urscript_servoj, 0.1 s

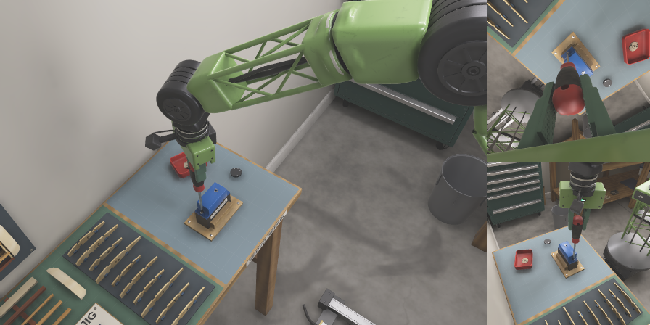R joints -2 37 87 0 55 -48, 923 29 1087, 2 0 -100, 77 -64 1, 31. Torso joints 641. Base. Camera 599 541 1886, 24 -57 -79, -93 -37 -1
servoj([-0.0332, 0.6426, 1.5169, 0.0031, 0.9617, -0.8445])
rq_move(180)
set_torso([0.641])
set_base([0.000, 0.000, 0.0000])

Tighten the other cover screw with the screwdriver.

servoj([-0.0365, 0.6438, 1.5193, -0.0059, 0.9588, -0.4698])
rq_move(252)
set_base([0.000, 0.000, -0.0001])
